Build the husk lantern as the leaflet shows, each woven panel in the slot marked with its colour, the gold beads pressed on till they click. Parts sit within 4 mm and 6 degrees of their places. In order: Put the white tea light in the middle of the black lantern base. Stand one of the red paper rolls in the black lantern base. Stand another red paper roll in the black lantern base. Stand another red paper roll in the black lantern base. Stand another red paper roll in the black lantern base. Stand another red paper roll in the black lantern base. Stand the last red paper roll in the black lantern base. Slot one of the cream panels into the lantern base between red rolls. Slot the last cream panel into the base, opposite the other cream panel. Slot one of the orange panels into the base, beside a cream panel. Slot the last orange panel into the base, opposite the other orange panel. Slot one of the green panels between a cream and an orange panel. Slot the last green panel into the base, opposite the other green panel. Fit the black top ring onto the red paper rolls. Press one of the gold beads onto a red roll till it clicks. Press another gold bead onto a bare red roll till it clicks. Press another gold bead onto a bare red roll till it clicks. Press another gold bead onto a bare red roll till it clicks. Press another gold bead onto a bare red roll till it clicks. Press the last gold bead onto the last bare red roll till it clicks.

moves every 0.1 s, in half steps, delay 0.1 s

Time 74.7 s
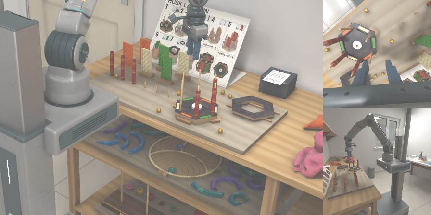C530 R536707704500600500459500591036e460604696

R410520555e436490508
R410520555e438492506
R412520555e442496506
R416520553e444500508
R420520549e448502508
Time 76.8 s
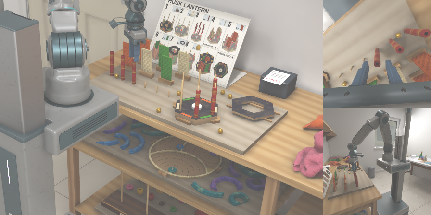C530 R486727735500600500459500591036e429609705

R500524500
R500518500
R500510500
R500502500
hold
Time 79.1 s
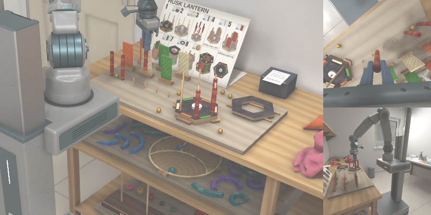C530 R501706715500600500459500591015e436594688

R561464418e533480467
R559468422e533482471
R558470424e533486473
R556470426e533490477
R554472428e531492479
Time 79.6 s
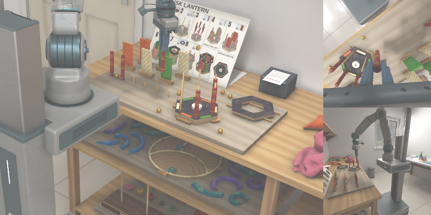C530 R517697694499600500459500591015e445590680

R552476432e533494483
R548480436e532496485
R542484445e530500491
R534492453
R521502471
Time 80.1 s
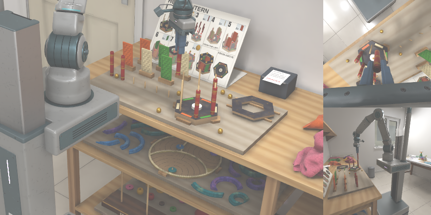C530 R529691677499600500459500591015e454589676

R510510488
R502510498
hold
hold
hold
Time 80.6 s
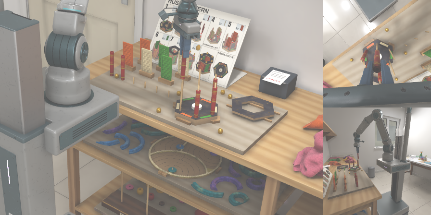C530 R531693674499600500459500591015e455590676

R500504500
R500510500
R500516500
R500520500
R500534500
R500550500
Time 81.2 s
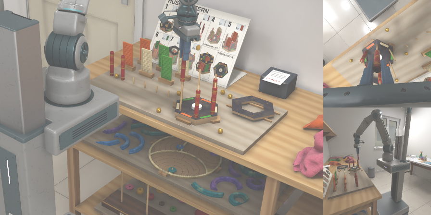C530 R531697674499600500459500591015e458591678

R500562500
R500566500e531526529
R500570500
R500570500
R500564498
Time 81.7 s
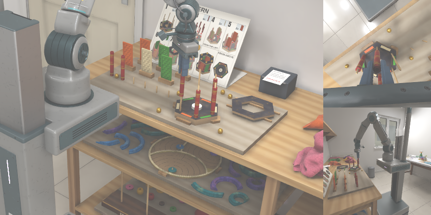C530 R531714674499600500459500591015e467599685

R500556500
R500540500
R500524500
hold
hold
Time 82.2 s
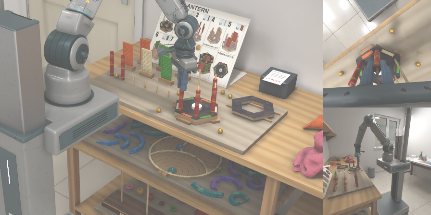C530 R531726674499600500459500591015e473603687

hold
R500500500
R500500500500500500521
hold
hold
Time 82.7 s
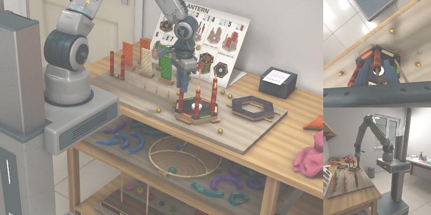C530 R531726674499600500459500591036e473603687

hold
R500498500
R500488500
R500472500
R496446502e464478491
R492426508
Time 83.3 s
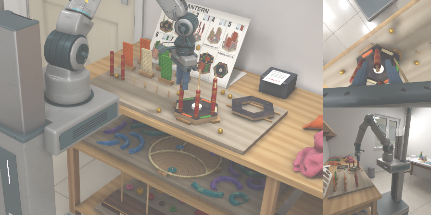C530 R531717675499600500459500591036e469600686

R481418525
R467426539
R450454558
R438484574e436490504
R433506582e443502518
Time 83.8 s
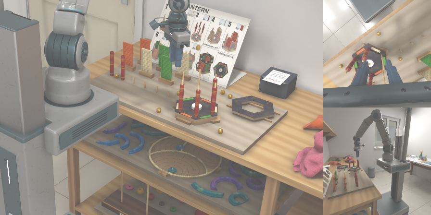C530 R521704687500600500459500591036e451592682

R431516584e449506522
R433520582e453508522
R433522582e455512522
R433522580e455514522
R433520580e457516523
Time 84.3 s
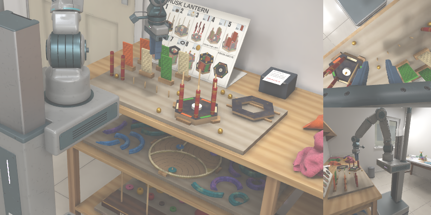C530 R503709709500600499459501591036e438595689

R435520578e459518523
R438520576e461520525
R440522572e463522525
R442522570e465524525
R444524566e467526525
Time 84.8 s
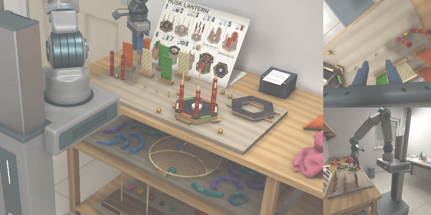C530 R486715730500600499459501591036e427601696

R448524564e469528525
R454528558e475530525
R462532549e481528525
R475532531e489524520
R488526514e496516514
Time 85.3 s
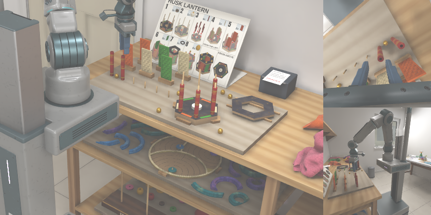C530 R475723743500600499459501591036e421609703

R496516504e500508508
Re502500502
hold
hold
hold
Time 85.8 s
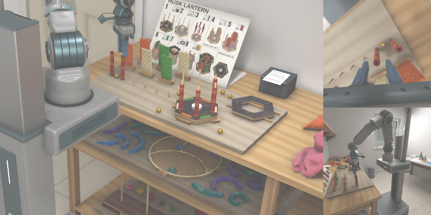C530 R475725744500600499459500591036e421610704

R500506500
R500514498
R500522498
R500526500
R500524500
R500518500
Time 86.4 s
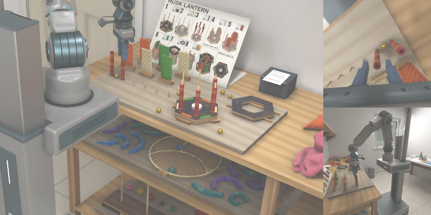C530 R475730744500600499459500591036e422612706

hold
hold
R500500500502500500474
hold
hold
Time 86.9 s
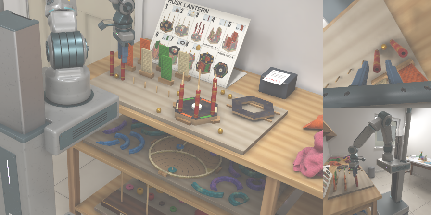C530 R475732744500600500459500591019e423613707

hold
hold
R500500500500500500494
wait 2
R500486500
R502472498e492490488
R502458498
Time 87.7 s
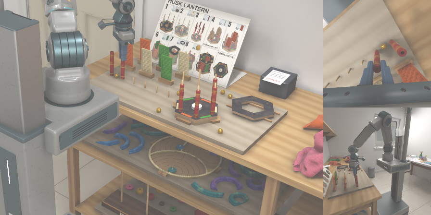C530 R475729744500600500459500591015e422611705

R506448496
R525444483
R549448468
R571452458
R582454451e542480485
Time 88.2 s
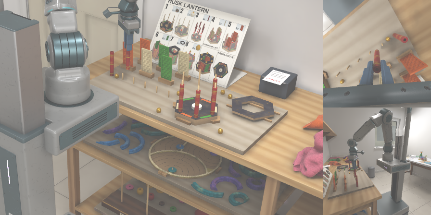C530 R486714737500600500459499591015e426603698

R586458449e542484489
R586460447498500500500
R588462447
R588464445
R588466447
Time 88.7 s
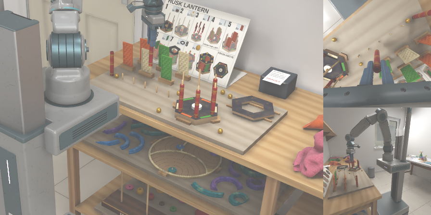C530 R508704723499600500459500591015e439599694

R586466447e548498494
R584468449e546502496
R580470451e548502494
R578472451e550504494
R577474453
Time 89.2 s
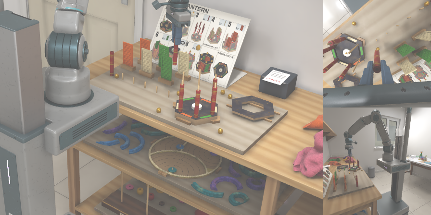C530 R530696710499600500459500591015e453599692

R573476458
R569480460
R561486462
R549492468
R529502481
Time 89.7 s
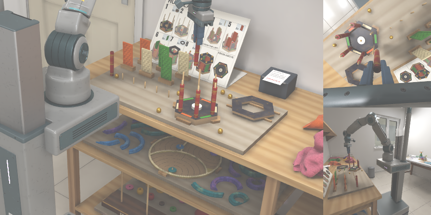C530 R547691699499600500459500591015e466602690

R514508492500500498500
R504508498
hold
hold
hold
R498504502
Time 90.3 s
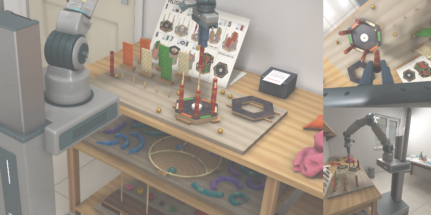C530 R549693698500600500459500591015e467602690

R498510502e498506508
R500516500e500506508
R500520500e502506506
R500532498e506510510
R500548500e510516514
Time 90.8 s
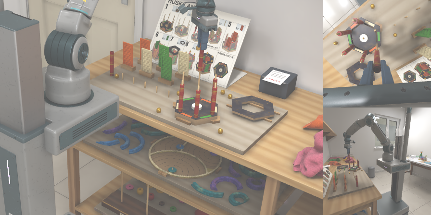C530 R548698698500600500459500591015e468604692

R500562500e517522515
R500570500e519526517
R500570500502500498500e521526517
R500570500e521528517
R500566500e521528517
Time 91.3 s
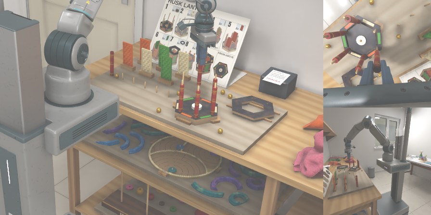C530 R548714698500600500459500591015e473611697

R500558500
R500540498
R500524500
R500510500
hold
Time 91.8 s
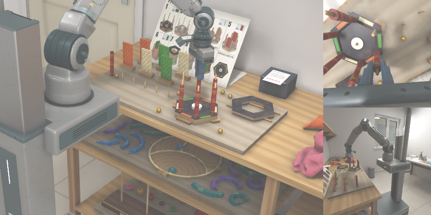C530 R548726698500600501459500591015e477616699

hold
R500498500500500500521
hold
R500500500
hold
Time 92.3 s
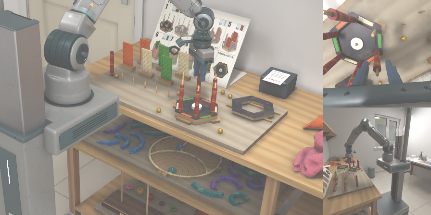C530 R548726698500600501459500591036e477616699

R500498500
R500488500
R498472500
R496446502
R490424504
R473418517
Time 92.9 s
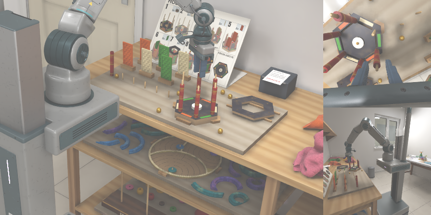C530 R548715699501600501459500591036e472610696

R453428530e438464490
R431454542e430472498
R416480553e428476500
R410502555e432484502
R410514557500500502500e438492506
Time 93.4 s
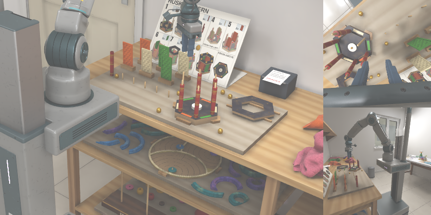C530 R531704709501600501459500591036e454602695

R410518557e440496506
R410516557e440496506
R410516555
R410518555
R412518555
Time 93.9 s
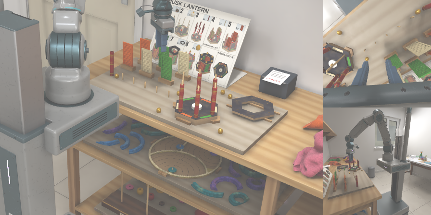C530 R507709724500600500459500591036e438601697

R414518555e446510508
R416518553500500502500e448514510
R420520551e452514508
R424520549e456516507
R425520546
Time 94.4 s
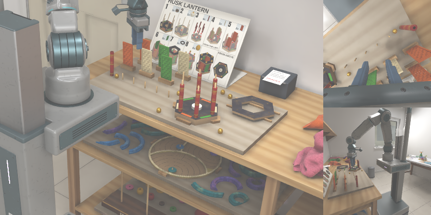C530 R483715740500600500459500591036e424604699

R427522544
R431524542
R437526540
R447530534
R467530521e481524517
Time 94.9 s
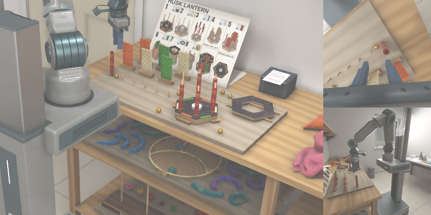C530 R466721750500600500459500591036e415610702

R484526509
R494514504
hold
hold
R502506498
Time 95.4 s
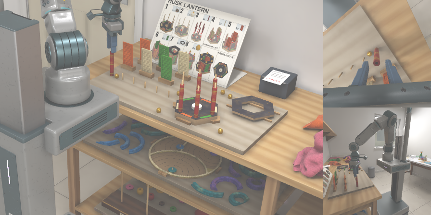C530 R463725753500600500459500591036e413612704

R502514498
R500522500
R500526500
R502524500
R502518500
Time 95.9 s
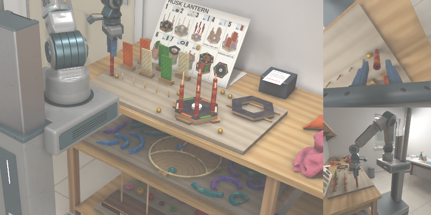C530 R463731752500600500459500591036e414615706

R500510500
hold
hold
R500498500500500500474
hold
hold
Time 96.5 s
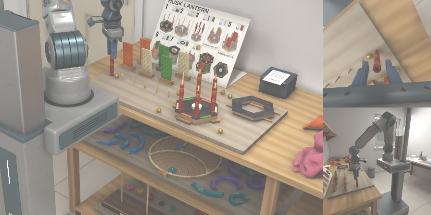C530 R463732752500600500459500591016e414615707

hold
hold
R500500500500500500494
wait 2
R500488498
R500474498
R502458498
R504450496
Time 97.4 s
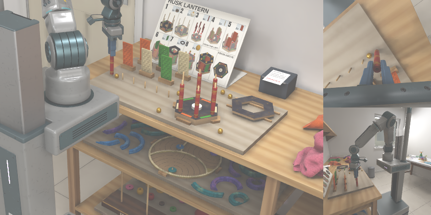C530 R463728752500600500459500591015e414612704

R519448483e503474476
R539452467e513472478
R556456452
R570456442
R574460436
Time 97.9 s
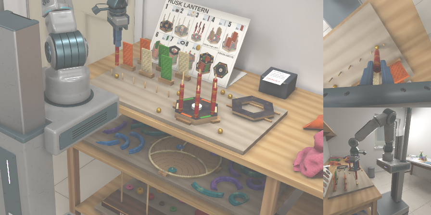C530 R474714743500600501459499591015e419603697

R576462435
R576464435498500500500e537478479
R576466435e535482481
R576468435e539482481
R576468433e541480481
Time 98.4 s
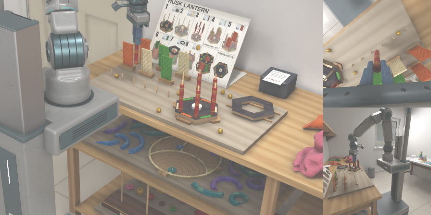C530 R492705727499600500459500591015e431596690

R574470436e541484483
R574472438e542488485
R572474440e540492487
R570474442
R566474444
